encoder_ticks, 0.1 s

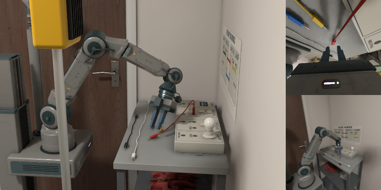R joints 16 27 25 96 -31 84 -34, 510 -62 915, -29 -39 -87, 80 -59 -1, 24. Torso joints 381. Base. Camera 595 -1491 1482, -9 95 -29, 100 10 0
2228,2358,2333,3138,1692,2999,1656,24,381,0,0,2048

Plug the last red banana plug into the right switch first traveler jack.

2215,2395,2307,3095,1718,3042,1733,24,381,0,0,2048
